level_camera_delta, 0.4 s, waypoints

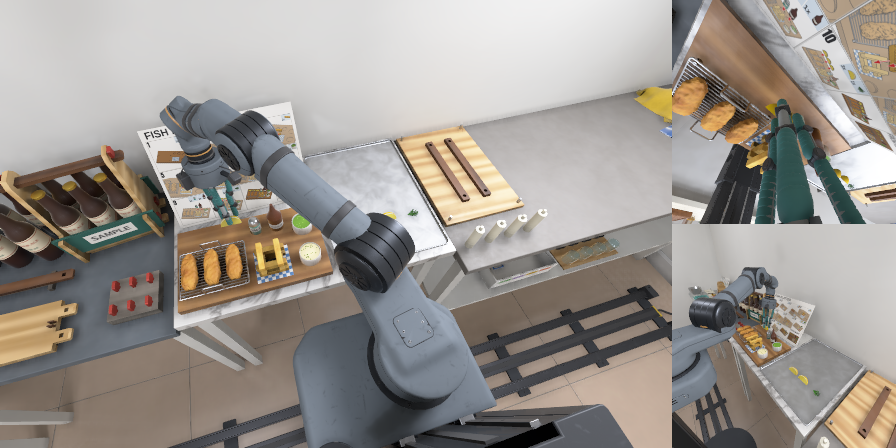R -309 714 496, 7 98 -19, -27 20 94, 26. Base. Camera 802, 0 84 55, 100 0 0

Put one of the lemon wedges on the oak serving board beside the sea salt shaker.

R497534502501500502495
